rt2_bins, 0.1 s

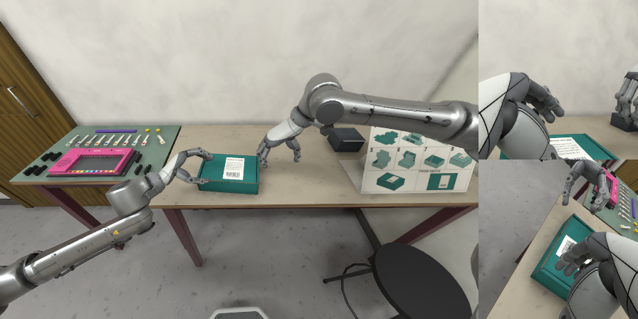R 537 -156 1034, 1 -21 -98, 13 97 -21, 84, tips 10 1 134, 25 101 135, 7 101 135, -11 102 131. L 537 83 1010, 20 -84 -50, -86 10 -50, 59, tips 12 -13 134, 25 -88 136, 7 -89 136, -11 -89 132. Base. Camera 138 -3 1424, 73 -3 -69, -5 -100 0

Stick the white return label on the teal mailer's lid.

1 128 128 128 128 128 128 49 128 128 128 128 128 128 128 128 128 128 128 128 128 128 128 128 128 128 110 128 128 128 128 128 128 128 128 128 128 128 128 128 128 128
